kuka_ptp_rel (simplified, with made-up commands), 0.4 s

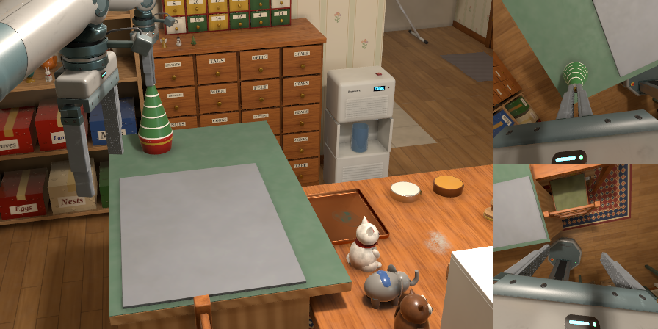R joints 119 30 -87 105 -61 100 -102, 512 -108 479, 0 0 -100, 0 -100 0, 128. L joints 42 102 -58 62 106 -81 -39, 284 901 235, 1 -1 -100, 0 -100 1, 9. Torso joints 826. Base. Camera 874 -953 947, -14 87 -47, 99 14 -3

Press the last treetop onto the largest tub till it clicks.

R: PTP_REL {A1 -0.03, A2 0.05, A3 -0.01, A4 0.10, A5 -0.03, A6 -0.05, A7 0.03}
L: PTP_REL {A1 0.02, A2 0.04, A3 -0.01, A4 0.09, A5 0.01, A6 0.00, A7 0.06}
L: GRIP(0.0)
